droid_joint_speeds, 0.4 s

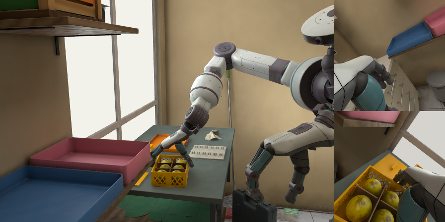R joints -36 132 40 118 45 -53 101, 709 -243 58, -1 0 -100, 99 -17 -1, 119, tips 21 -33 141, 30 146 143, 6 142 147. L joints 132 106 -93 136 62 -62 44, 536 489 273, 21 3 -98, -97 -13 -21, 59, tips 21 -18 154, 34 -97 155, 9 -98 155. Torso joints 415. Base. Camera 788 1089 574, -5 -98 -19, -100 5 -2

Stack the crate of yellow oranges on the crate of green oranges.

[0.00, 0.00, 0.00, 0.00, 0.00, 0.00, 0.00, 0.00, 0.002, 0.033, 0.016, 0.000, -0.021, 0.008, 0.000, -0.008, 0.002, 0.00, 0.00, 0.00, 0.00, 0.00, 0.00, 0.00, 0.50, 0.000, 0.000, 0.000, 0.000, 0.000, 0.000, 0.000, 0.000, 0.000, 0.000, 0.000, 0.000, 0.000]
